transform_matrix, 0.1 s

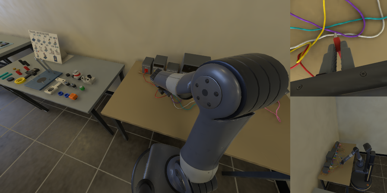R 471 153 74, 37 -34 -86, -67 -75 1, 11. Base. Camera 12 178 592, 58 19 -79, 31 -95 0
matrix: 0.645 -0.667 0.373 0.471 -0.572 -0.745 -0.344 0.153 0.507 0.008 -0.862 0.074; gripper: 0.011
base: 0.000 0.000 0.000

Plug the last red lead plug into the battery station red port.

matrix: 0.736 -0.535 0.414 0.501 -0.459 -0.845 -0.274 0.134 0.497 0.012 -0.868 0.092; gripper: 0.000
